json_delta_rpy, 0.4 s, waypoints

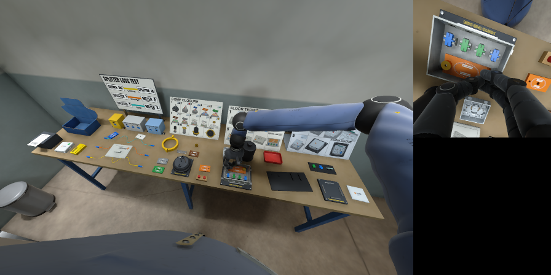R 628 20 71, 0 0 -100, -38 92 -1, 0, tips 0 -5 174, 15 4 177, -15 7 178. Base. Camera 133 21 850, 64 22 -74, 32 -95 0

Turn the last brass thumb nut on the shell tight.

{"arm": {"position": {"x": -4.7, "y": -0.7, "z": -6.4}, "rotation": {"roll": 0.1, "pitch": 0.0, "yaw": -46.2}, "thumb": {"thumb_x": 0.0, "thumb_y": 8.7, "thumb_z": -3.7}, "index": {"index_x": 0.0, "index_y": -6.7, "index_z": -2.6}, "middle": {"middle_x": 0.0, "middle_y": -8.2, "middle_z": -4.2}}, "base": {"forward": -0.1, "left": 0.0, "turn_left": 0.0}}
